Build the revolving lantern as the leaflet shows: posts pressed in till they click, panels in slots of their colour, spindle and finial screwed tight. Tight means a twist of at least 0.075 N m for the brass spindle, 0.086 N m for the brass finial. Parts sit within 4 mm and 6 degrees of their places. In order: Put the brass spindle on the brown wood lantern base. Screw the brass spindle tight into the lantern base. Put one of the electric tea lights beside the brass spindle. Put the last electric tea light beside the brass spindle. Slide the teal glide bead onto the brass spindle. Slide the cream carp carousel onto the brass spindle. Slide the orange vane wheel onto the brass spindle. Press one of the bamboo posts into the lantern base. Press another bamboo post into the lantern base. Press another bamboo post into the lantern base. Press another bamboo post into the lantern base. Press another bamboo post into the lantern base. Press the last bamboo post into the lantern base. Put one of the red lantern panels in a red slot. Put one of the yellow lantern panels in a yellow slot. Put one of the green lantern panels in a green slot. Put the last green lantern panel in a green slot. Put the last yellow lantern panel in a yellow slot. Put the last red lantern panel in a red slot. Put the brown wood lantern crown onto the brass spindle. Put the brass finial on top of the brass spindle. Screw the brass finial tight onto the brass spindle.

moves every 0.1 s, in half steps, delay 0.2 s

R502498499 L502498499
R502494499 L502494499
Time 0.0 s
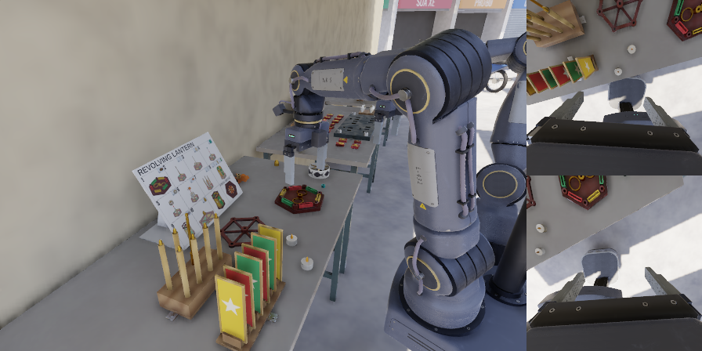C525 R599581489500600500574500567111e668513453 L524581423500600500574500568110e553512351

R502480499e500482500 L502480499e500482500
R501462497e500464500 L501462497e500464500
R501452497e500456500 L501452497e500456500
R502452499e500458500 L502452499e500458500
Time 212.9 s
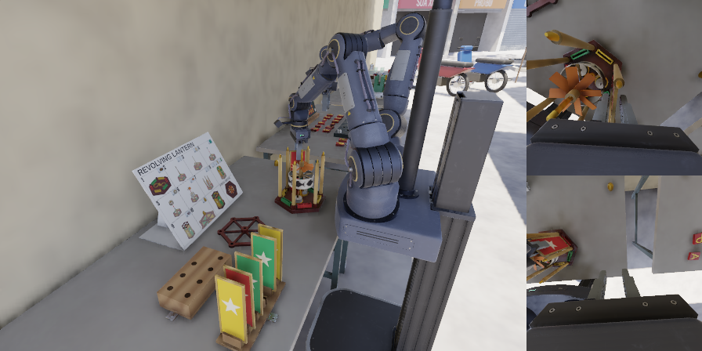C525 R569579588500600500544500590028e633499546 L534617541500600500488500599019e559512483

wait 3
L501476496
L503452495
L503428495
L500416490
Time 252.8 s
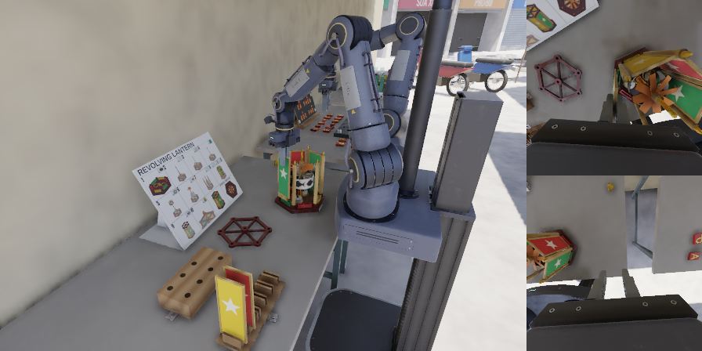C525 R569579588500600500544500590028e633499546 L517611509500600500581500558004e554502462

L511500504
L519504510
L517508511
L511510506
L506508501502500500500
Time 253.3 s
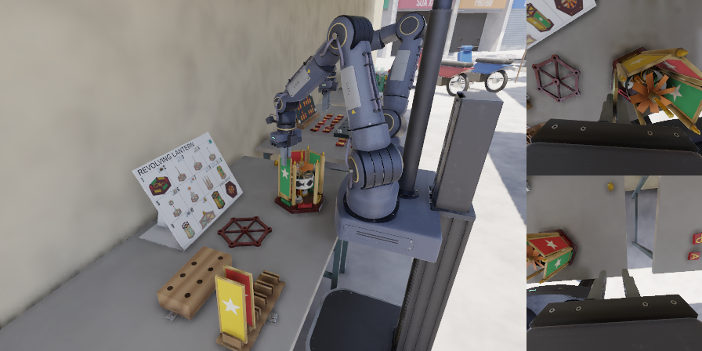C525 R569579588500600500544500590028e633499546 L519611511500600500582500558004e555502463

hold
hold
hold
hold
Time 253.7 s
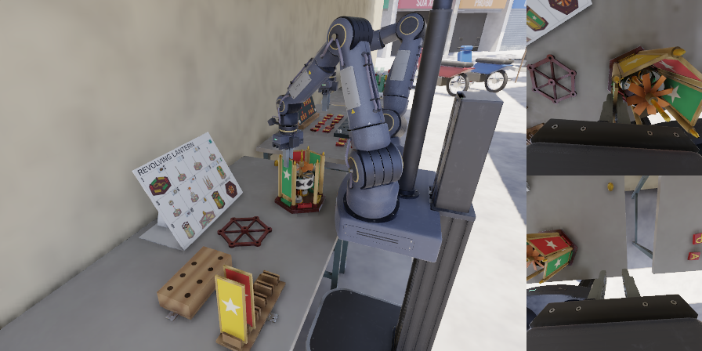C525 R569579588500600500544500590028e633499546 L521613512500600500582500558004e555502464

hold
L500502498
L500506498
L500510498
L501510496
L502510498
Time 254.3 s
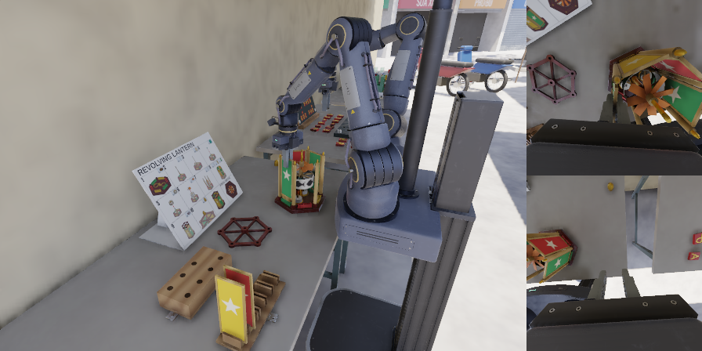C525 R569579588500600500544500590028e633499546 L520614512500600500582500558004e555503465

L502510498
L502510498
L502508498
L502504498500494502500
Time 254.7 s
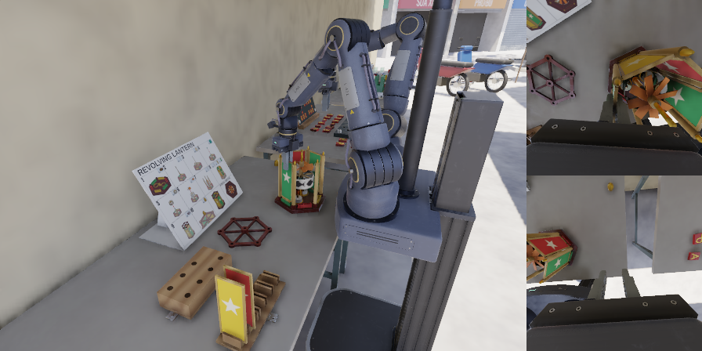C525 R569579588500600500544500590028e633499546 L520616512500600500582500558004e554503466

L502502498500492502500
hold
hold
L502498498500500500500
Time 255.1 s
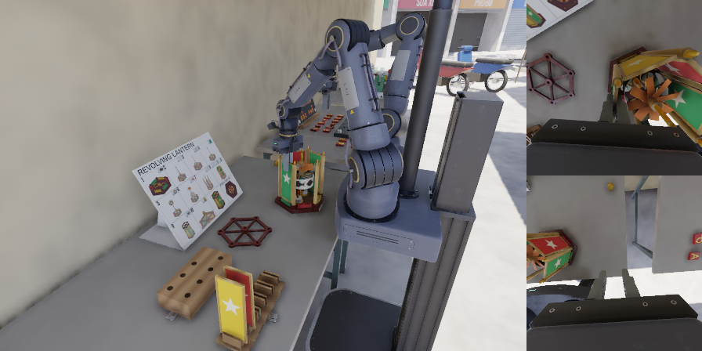C525 R569579588500600500544500590028e633499546 L520617512500600500580500560004e554503467

hold
hold
hold
L502500498500500500515
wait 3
